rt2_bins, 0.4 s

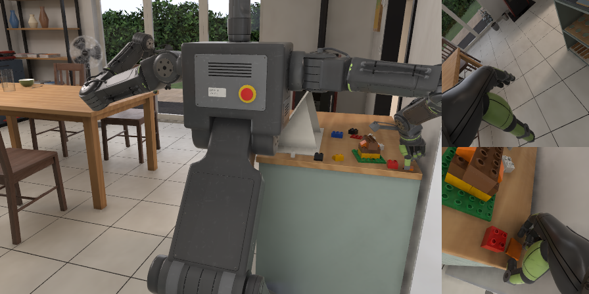R 312 -523 813, -4 -17 -98, 98 -18 0, 27, tips 16 18 107, 16 76 108, 6 43 74, -10 40 66, -21 40 59. L 387 444 1028, 0 0 -100, -100 0 0, 96, tips 15 12 123, 21 -106 124, 4 -106 125, -13 -107 122, -28 -104 102. Base. Camera -982 -286 1265, 90 31 -31, 32 -95 0

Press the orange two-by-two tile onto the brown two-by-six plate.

0 128 128 126 128 128 130 184 128 128 128 128 128 128 128 128 128 128 128 128 128 128 128 128 128 128 128 128 128 0 128 128 128 128 128 128 128 128 128 128 128 128 128 128 128 128 128 128
